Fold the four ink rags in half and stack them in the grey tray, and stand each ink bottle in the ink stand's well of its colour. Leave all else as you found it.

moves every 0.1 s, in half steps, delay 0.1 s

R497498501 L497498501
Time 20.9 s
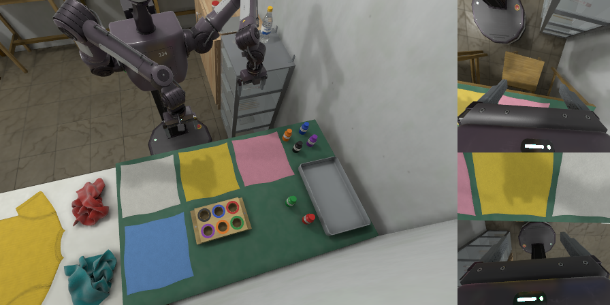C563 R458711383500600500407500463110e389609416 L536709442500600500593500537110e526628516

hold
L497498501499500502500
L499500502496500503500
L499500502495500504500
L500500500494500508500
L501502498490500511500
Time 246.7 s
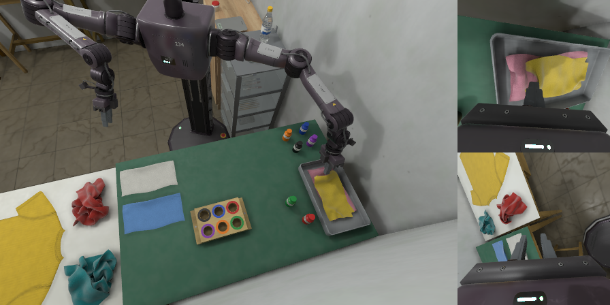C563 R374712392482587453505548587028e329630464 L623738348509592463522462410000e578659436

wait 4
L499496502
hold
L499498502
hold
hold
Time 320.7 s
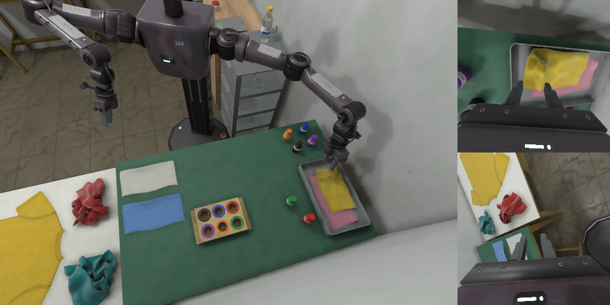C563 R374712392482587453505548587028e329629464 L624731354507596473523472407043e576660432

L497498501500500500494
L499500493496500500500
L502504483492500498480
L506508471488500496500
L508512459486500497479
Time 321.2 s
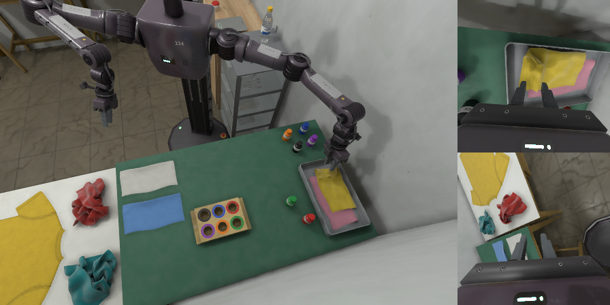C563 R374712392482587453505548587028e329629464 L625732350508594468522467408023e576661431

L510512455484500496500
L509512457484500496496
L507516465487500495500
L504518475488500496500
L502518488
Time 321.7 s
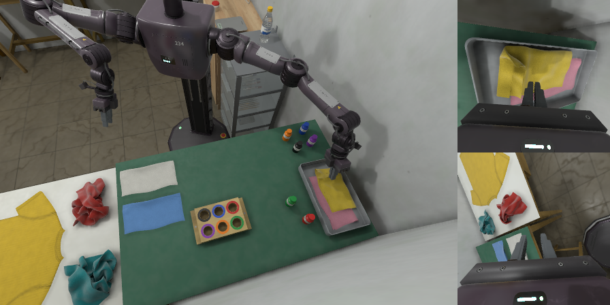C563 R374712392482587453505548587028e329629464 L627738339510589456521455413002e574664427

L500518496496500498500
L498518499
L497516501
L497514501498500499500
L499510502
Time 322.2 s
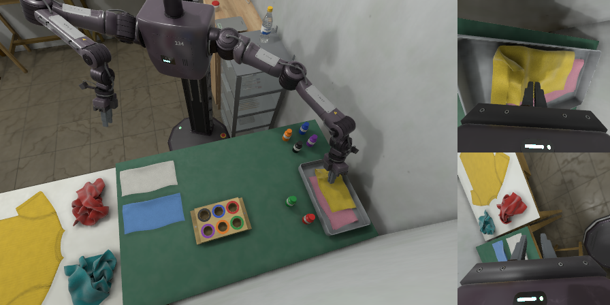C563 R374712392482587453505548587028e329629464 L628743337511588455521453414002e573666425

hold
hold
hold
L496496507
L495496509502500501500
L496496512
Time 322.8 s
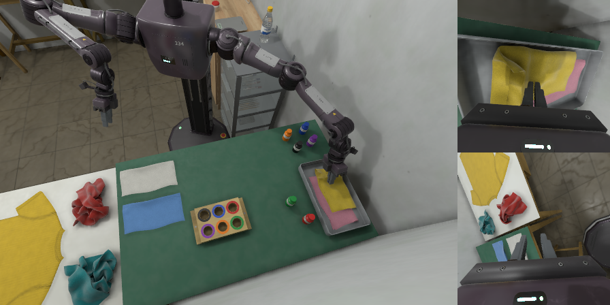C563 R374712392482587453505548587028e329629464 L628744338511588455521453414002e573666426

L493496512504500502500
L493496517504500500500
L493494514504500500500
L496492516504500502500
L495490513504500502500
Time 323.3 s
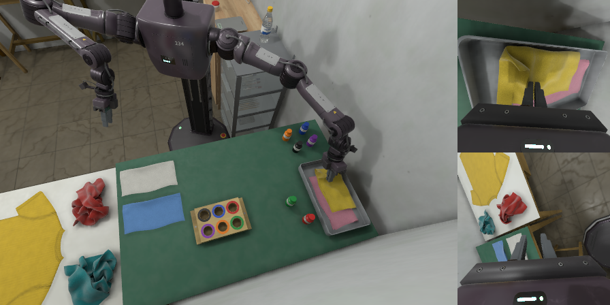C563 R374712392482587453505548587028e329629464 L627743340511590458521457412002e574666427

L495490513504500500500
L493490512
L493490512504500502500
L496490512504500502500
L494490511
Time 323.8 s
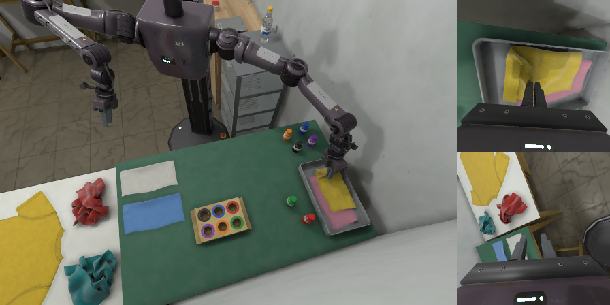C563 R374712392482587453505548587028e329629464 L626741343509592461522460411002e574664428

L495490513503500499500
L496492512504500500500
L496494507
L495496504
hold
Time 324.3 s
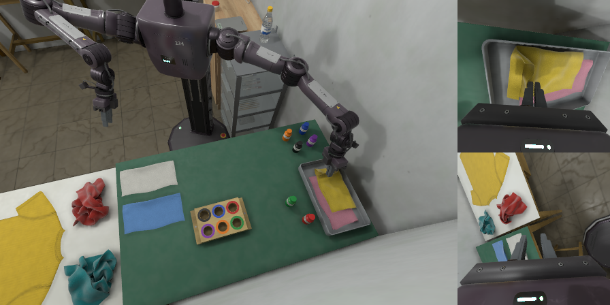C563 R374712392482587453505548587028e329629464 L626739345509593464522462410002e575664429

hold
hold
L498500504
L499504502
L498506499
L498508499
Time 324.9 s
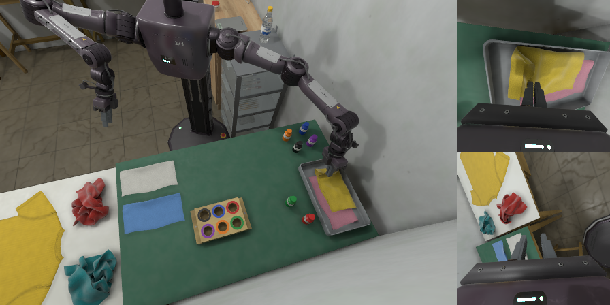C563 R374712392482587453505548587028e329629464 L626740345509593464522463410002e574664428

L498510499
L497510501
L497508505
L496506507502500501500
L496502512504500502500
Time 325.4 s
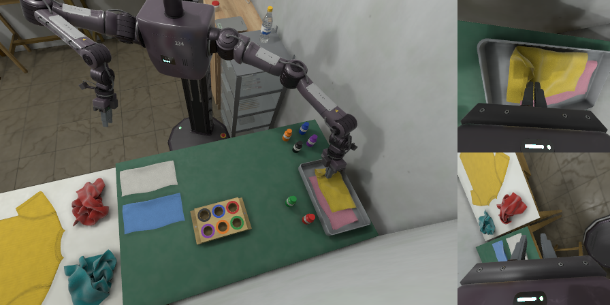C563 R374712392482587453505548587028e329629464 L626744345509593464522463410002e573665426

L493498514504500500500
L493494517504500500500
L495492518504500500500
L494490515504500502500
L493488512504500502500
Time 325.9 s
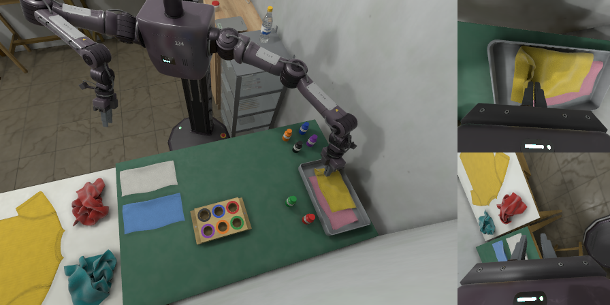C563 R374712392482587453505548587028e329629464 L625743348508594468522467408002e574664427

L495490513504500500500
L494490515504500500500
L494490515504500502500
L494492515504500502500
L495494513
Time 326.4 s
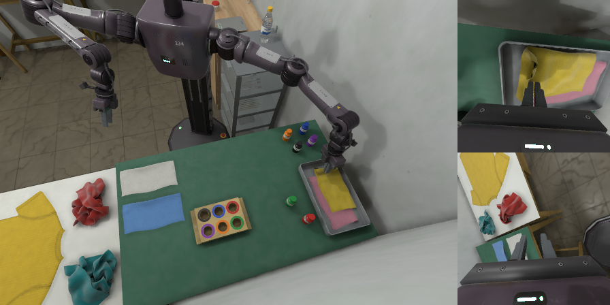C563 R374712392482587453505548587028e329629464 L625741351507596472522471407002e574663428

L494494511502500501500
hold
hold
hold
hold
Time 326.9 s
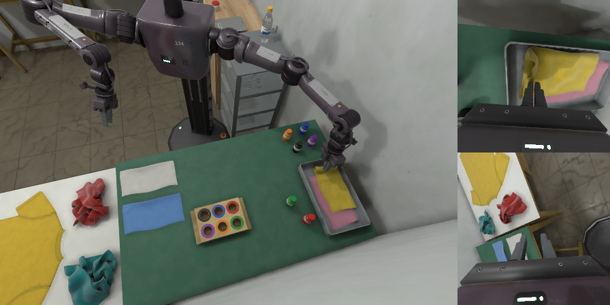C563 R374712392482587453505548587028e329629464 L624740352506596473522472407002e575663429

L498494504501500498500
L497490505
L497486505502500501500
L497482505
L495482504
L498482508502500501509
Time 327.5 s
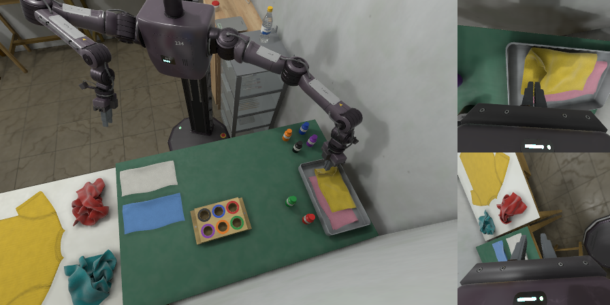C563 R374712392482587453505548587028e329629464 L624738352506596474522473406002e575662428

L499484511
L502486510501500498520
L505486512501500498500
L507486513502500501532
L505488512
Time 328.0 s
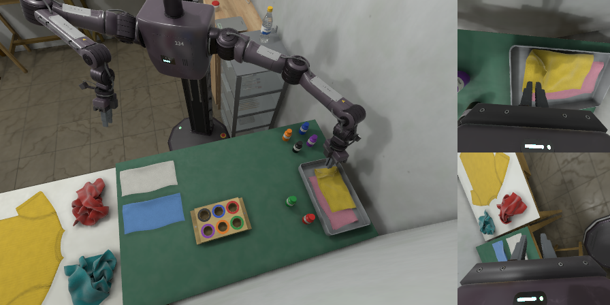C563 R374712392482587453505548587028e329629464 L626734355506597475522475406020e574661428

L503490511502500501512
L505490512
L503492508
hold
hold
